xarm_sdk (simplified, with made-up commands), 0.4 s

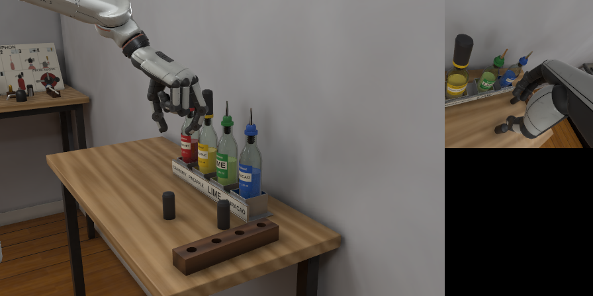R 599 -132 221, 1 0 -100, 66 -75 1, 48, tips 21 32 176, 34 101 178, 9 101 178, -14 57 94, -31 55 84. Base. Camera 91 -1099 507, 53 80 -30, 83 -55 -1
arm.set_servo_cartesian([599.0, -132.3, 221.3, 179.3, -0.5, 41.3])
arm.set_gripper_position(300)
arm.move_thumb(21.1, 31.7, 176.4)
arm.move_index(33.9, 101.1, 178.0)
arm.move_middle(8.9, 101.3, 177.8)
arm.move_ring(-13.8, 57.1, 93.9)
arm.move_little(-30.5, 55.4, 84.2)
base.move(0.0, 0.0, 0.0)

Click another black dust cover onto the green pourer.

arm.set_servo_cartesian([558.7, -157.4, 144.9, 179.9, 0.2, 31.5])
arm.set_gripper_position(301)
arm.move_thumb(20.9, 31.9, 176.3)
arm.move_index(34.1, 101.8, 177.8)
arm.move_middle(8.8, 100.9, 177.8)
arm.move_little(-30.1, 54.8, 83.8)
base.move(-0.1, 0.2, 0.0)
